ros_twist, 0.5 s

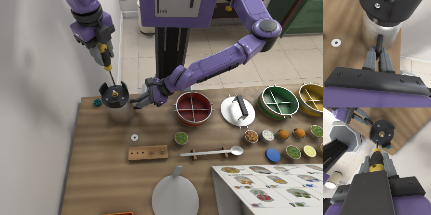R 498 -240 291, 0 0 -100, 80 -60 0, 33. L 522 -150 62, 10 -76 -64, -99 -13 0, 14. Base. Camera 895 -59 674, -50 0 -87, -2 100 1

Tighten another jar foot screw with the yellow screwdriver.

right_twist: {linear: {x: 0.001, y: 0.001, z: -0.014}, angular: {x: -0.01, y: 0.00, z: -0.04}}
right_gripper: {position: 0.023}
left_twist: {linear: {x: 0.000, y: 0.000, z: 0.000}, angular: {x: 0.00, y: 0.00, z: 0.00}}
left_gripper: {position: 0.000}
cmd_vel: {linear: {x: 0.000, y: 0.000}, angular: {z: 0.000}}
